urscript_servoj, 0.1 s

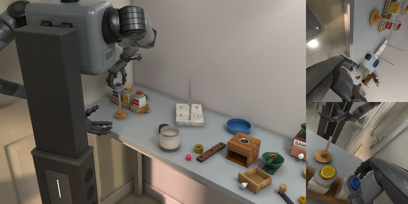R joints 66 6 -71 43 106 -81 -104, 518 65 107, -1 1 -100, -81 59 1, 54, tips 17 11 124, 27 82 125, 6 82 125, -13 41 67. L joints -57 30 -41 123 96 -31 42, 100 -66 143, 20 -91 35, -35 27 90, 96, tips 17 13 122, 29 -106 123, 6 -107 125, -18 -107 121. Torso joints 866. Base. Camera -967 -680 818, 84 30 -45, 34 -94 0
servoj([1.1550, 0.1081, -1.2369, 0.7437, 1.8563, -1.4168, -1.8131]) # right
rq_move(111) # right
set_thumb([0.017, 0.011, 0.124]) # right
set_index([0.027, 0.082, 0.125]) # right
set_middle([0.006, 0.082, 0.125]) # right
set_ring([-0.013, 0.041, 0.067]) # right
servoj([-0.9992, 0.5188, -0.7192, 2.1541, 1.6684, -0.5330, 0.7340]) # left
rq_move(0) # left
set_thumb([0.017, 0.013, 0.122]) # left
set_index([0.029, -0.106, 0.123]) # left
set_middle([0.006, -0.107, 0.125]) # left
set_ring([-0.018, -0.107, 0.121]) # left
set_torso([0.866])
set_base([0.000, 0.000, 0.0000])

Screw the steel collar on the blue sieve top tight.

servoj([1.1580, 0.0982, -1.2370, 0.7270, 1.8551, -1.4217, -1.8141]) # right
set_index([0.026, 0.083, 0.125]) # right
set_ring([-0.013, 0.041, 0.066]) # right
servoj([-0.9987, 0.5196, -0.7183, 2.1546, 1.6690, -0.5337, 0.7350]) # left
set_base([0.000, 0.000, -0.0002])
